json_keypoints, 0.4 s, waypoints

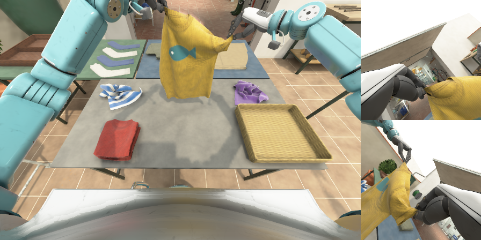R 678 -206 1216, 47 43 -77, 49 60 64, 0, tips 15 38 125, 22 49 125, 5 48 125. L 674 62 1301, 60 -39 -70, -67 23 -71, 0, tips 14 -50 122, 23 -52 126, 4 -44 124. Base. Head 0 56. Camera 114 0 1432, 56 0 -83, 0 -100 0
{"right": {"points": [621.2, -258.4, 1308.4, 673.0, -212.2, 1209.9, 682.8, -200.3, 1222.7], "thumb": [15.0, 38.4, 124.5], "index": [22.0, 48.5, 125.1], "middle": [4.7, 47.7, 125.3]}, "left": {"points": [601.5, 109.6, 1384.8, 667.0, 64.8, 1294.3, 680.3, 60.1, 1308.4], "thumb": [14.2, -50.0, 121.7], "index": [23.2, -51.7, 126.1], "middle": [4.3, -43.9, 123.9]}, "base": [0.0, 0.0, 0.000], "head": [0.001, 0.979]}

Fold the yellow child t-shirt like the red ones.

{"right": {"points": [630.3, -256.8, 1291.1, 687.8, -212.2, 1195.1, 698.1, -201.4, 1208.4], "thumb": [20.0, 76.5, 104.0], "index": [17.0, 22.3, 110.5], "middle": [5.1, 35.3, 117.8]}, "left": {"points": [615.6, 111.4, 1367.2, 683.9, 65.9, 1279.0, 696.8, 61.3, 1293.7], "thumb": [19.8, -79.0, 103.1], "index": [17.6, -22.6, 111.0], "middle": [5.3, -33.8, 117.4]}, "head": [0.003, 0.977]}
